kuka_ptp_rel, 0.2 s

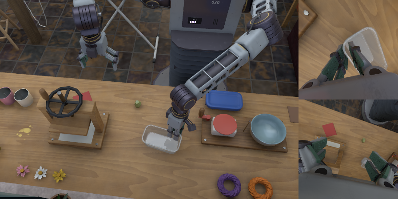R joints -18 128 30 93 -54 94 -160, 527 -413 1141, 0 0 -100, 0 100 0, 112. L joints 112 -5 -126 57 -54 65 -65, 683 -99 912, 15 -7 -99, 88 -43 17, 15. Torso joints 244. Camera 1151 -115 1913, -53 -10 -84, -13 99 -3

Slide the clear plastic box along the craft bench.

L: PTP_REL {A1 2.67, A2 0.50, A3 0.18, A4 6.42, A5 0.03, A6 -0.86, A7 7.20}
L: GRIP(0.0)
